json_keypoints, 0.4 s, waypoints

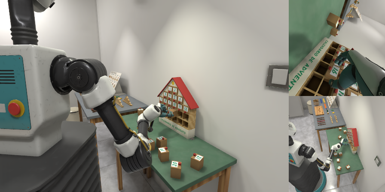R 552 -453 138, 53 -80 -29, 83 56 -2, 53, tips 15 13 124, 24 80 125, 6 81 125, -10 40 61, -22 40 55. Base. Camera -440 -421 506, 96 12 -24, 12 -99 -2
{"arm": {"points": [488.2, -357.5, 173.3, 521.4, -473.6, 139.0, 582.0, -432.7, 137.5], "thumb": [15.0, 12.5, 124.5], "index": [23.6, 80.4, 125.1], "middle": [6.3, 80.9, 125.2], "ring": [-9.9, 40.4, 61.4], "little": [-22.0, 40.1, 55.1]}, "base": [0.0, 0.0, 0.000]}

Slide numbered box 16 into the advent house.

{"arm": {"points": [492.4, -388.4, 177.8, 523.8, -505.0, 143.8, 585.5, -464.7, 142.1], "thumb": [15.0, 12.1, 124.5], "index": [23.6, 80.8, 125.2], "middle": [6.3, 81.1, 125.2], "ring": [-9.8, 39.5, 65.6], "little": [-21.8, 39.8, 58.4]}}
